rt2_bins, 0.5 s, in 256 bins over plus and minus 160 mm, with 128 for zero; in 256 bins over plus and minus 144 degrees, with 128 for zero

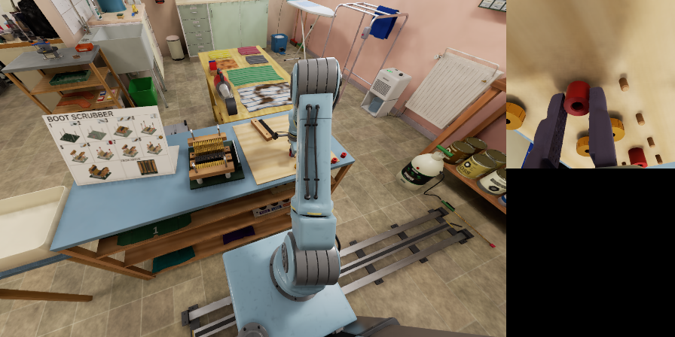R 529 -218 33, 0 0 -100, 97 -26 0, 21. Base. Head -19 52. Camera 12 160 664, 59 -20 -78, -32 -95 0

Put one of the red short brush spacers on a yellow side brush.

0 124 185 167 128 128 130 254 128 128 128 128 128
